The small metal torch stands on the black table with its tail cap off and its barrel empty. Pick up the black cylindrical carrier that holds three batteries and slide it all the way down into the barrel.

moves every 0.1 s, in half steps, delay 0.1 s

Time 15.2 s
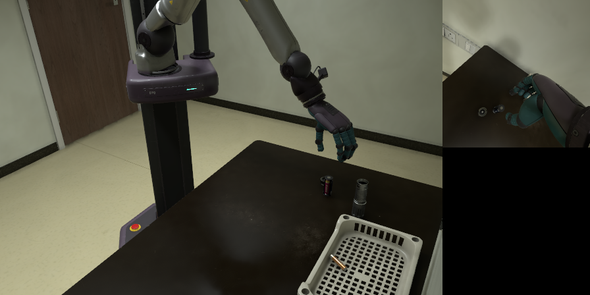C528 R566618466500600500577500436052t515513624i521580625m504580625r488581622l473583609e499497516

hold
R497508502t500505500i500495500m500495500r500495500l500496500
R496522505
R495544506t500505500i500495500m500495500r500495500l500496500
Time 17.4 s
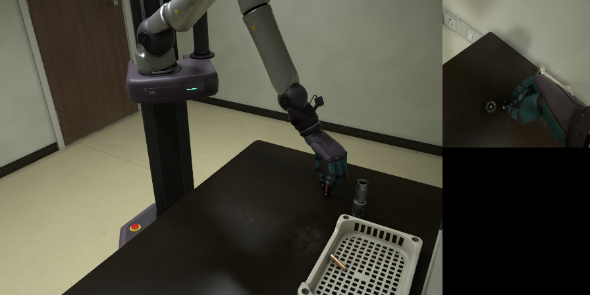C528 R565638467500600500577500436021t515527624i521564626m504564625r488565622l472568610e507510509

Rt500505500i500494500m500495500r500494500l500494500
Rt500501500i500498500m500499500r500493500l500493500
Rt500506498i500497498
Rt501510497i500495498m500499499
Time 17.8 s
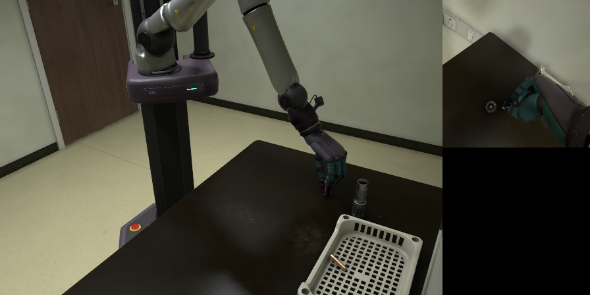C528 R565638467500600500577500436016t515528625i521560626m504560626r488558622l472560610e507510509

Rt501513496i500493497m500497498
Rt501511497
Rt501511497i499492498m500495498r500499500l500499500
Ri499493498
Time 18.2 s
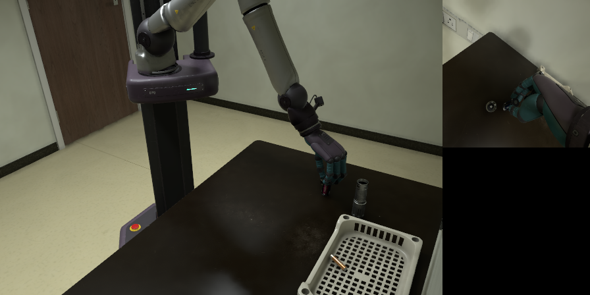C528 R565638467500600500577500436014t515531624i522559625m504561625r488555622l472557610e507510509

hold
R497496502
R497486502
R498468501500500497500
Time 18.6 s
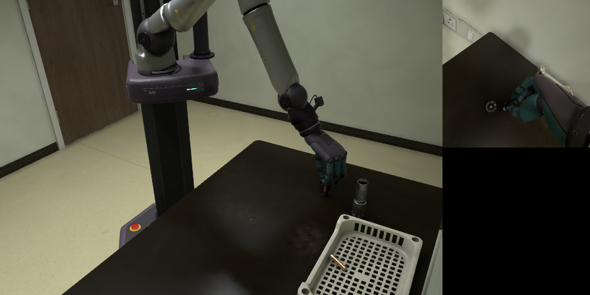C528 R565638467500600500577500436014t515531624i521559625m504561625r488554622l472556610e507509509

R499442498504502495500
R499418496507502493500
R501402487509504491500
R503392476510504490500
